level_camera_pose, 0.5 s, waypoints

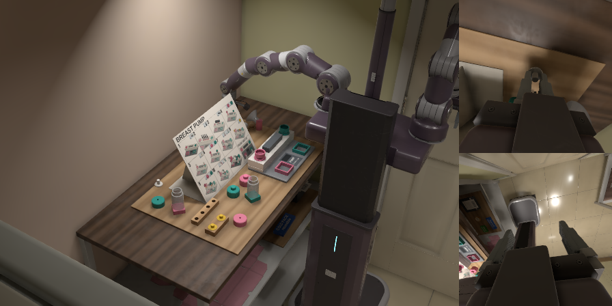R 846 1110 1769, 0 100 0, 84 0 -54, 94. L -5 1359 2107, 0 100 1, 48 -1 88, 19. Base. Camera 2250, 0 58 81, 100 0 0
R712778692500600500584500446094 L499840777500600501548499588019 B500500500

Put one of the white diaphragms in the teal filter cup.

L499835777500600501548499588010
